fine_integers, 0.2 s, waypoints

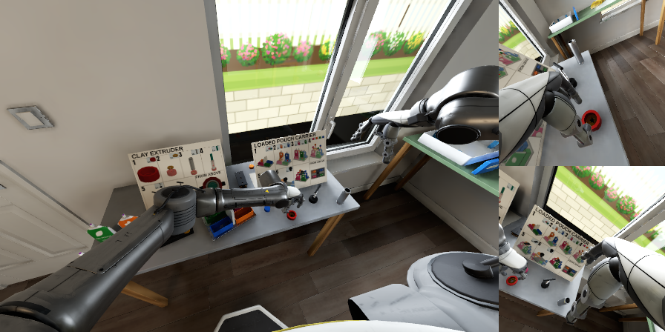R 464 -490 419, 0 0 -100, 100 0 0, 104, tips 9 -10 133, 26 112 135, 7 113 135, -11 44 72. L 501 -312 61, -17 -5 -98, -26 97 0, 29, tips 14 -21 127, 16 -84 130, 7 -47 80, -11 -44 71. Camera 135 -23 744, 71 -16 -69, -22 -98 0
46393,-49025,41873,-22200,-22187,-3,10370,875,-1007,13303,2582,11219,13494,653,11268,13534,-1102,4352,7162,50131,-31225,6066,3863,-29423,350,2883,1430,-2065,12723,1595,-8417,13022,675,-4719,8042,-1059,-4356,7135

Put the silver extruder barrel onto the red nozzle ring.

46403,-49013,41874,-22209,-22198,-2,10370,877,-993,13308,2590,11225,13492,655,11266,13535,-1042,4321,7210,50134,-31220,6066,3865,-29422,346,6729,830,935,13323,1595,-11117,13522,673,-4670,8021,-1057,-4347,7099
